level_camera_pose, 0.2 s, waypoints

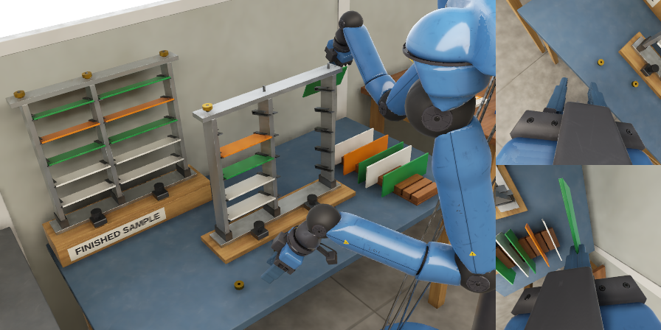R 249 690 1715, -22 90 37, -48 -43 76, 4. L -8 869 920, -54 81 22, 31 -5 95, 42. Base. Camera 1074, -4 52 85, 100 7 0
R562673679478590537452457576004 L498717480446581522531495595042 B500500500

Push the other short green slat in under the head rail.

R547653666470578555459438567000 L498717480446581523531494595042
